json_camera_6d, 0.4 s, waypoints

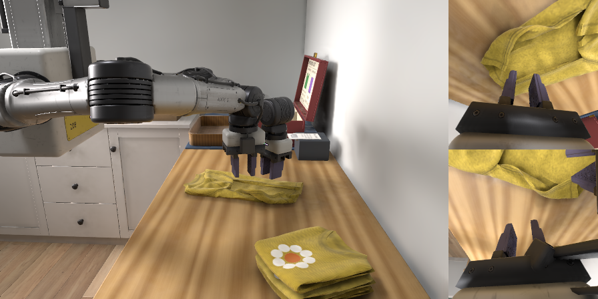R 48 51 870, 1 95 30, 98 -7 18, 29. L 132 62 977, -3 94 34, -57 -29 76, 26. Base. Camera 427, -1 -95 -31
{"right": {"position": [0.048, 0.051, 0.870], "rotation": [-0.198, -0.295, 0.935, 0.980, -0.072, 0.185], "gripper": 0.029}, "left": {"position": [0.132, 0.062, 0.977], "rotation": [-0.818, 0.174, -0.548, -0.574, -0.293, 0.765], "gripper": 0.026}, "base": [0.000, 0.000, 0.000]}

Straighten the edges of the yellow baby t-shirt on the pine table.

{"right": {"position": [0.055, 0.052, 0.866], "rotation": [-0.559, -0.245, 0.792, 0.829, -0.180, 0.530], "gripper": 0.029}, "left": {"position": [0.093, 0.035, 1.028], "rotation": [-0.472, 0.271, -0.839, -0.876, -0.252, 0.412], "gripper": 0.026}, "base": [0.000, 0.000, 0.000]}
